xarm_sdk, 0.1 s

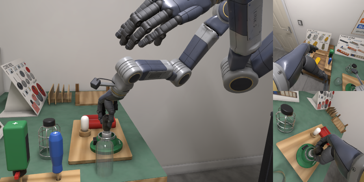R 532 -218 116, 0 0 -100, 37 -93 0, 25, tips 15 25 124, 24 65 126, 6 66 125, -10 40 64, -21 39 58. L 500 106 423, 42 -47 -78, -80 -59 -7, 96, tips 15 12 123, 21 -106 124, 4 -106 125, -13 -107 122, -28 -104 102. Base. Camera 623 548 423, -25 -94 -23, -97 24 5
right.set_servo_cartesian([532.3, -218.4, 116.0, -179.9, 0.2, 21.8])
right.set_gripper_position(224)
right.move_thumb(15.2, 25.0, 123.9)
right.move_index(24.0, 64.8, 125.6)
right.move_middle(6.1, 65.8, 124.5)
right.move_ring(-9.8, 40.4, 63.9)
right.move_little(-21.1, 39.0, 58.1)
left.set_servo_cartesian([500.3, 105.8, 422.8, -174.6, -38.6, -56.8])
left.set_gripper_position(850)
left.move_thumb(15.0, 12.0, 123.1)
left.move_index(21.1, -105.6, 124.2)
left.move_middle(4.0, -106.2, 125.3)
left.move_ring(-12.6, -106.9, 121.5)
left.move_little(-28.2, -104.4, 102.2)
base.move(0.0, 0.0, 0.0)

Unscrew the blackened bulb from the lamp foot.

right.set_servo_cartesian([531.5, -218.6, 115.6, -179.6, 0.4, 47.2])
right.set_gripper_position(91)
right.move_thumb(16.0, 39.5, 120.3)
right.move_index(22.7, 55.1, 122.9)
right.move_middle(6.2, 59.2, 122.5)
right.move_ring(-9.8, 40.4, 61.1)
right.move_little(-20.1, 39.0, 55.2)
left.set_servo_cartesian([500.3, 106.2, 422.9, -174.6, -38.6, -56.7])
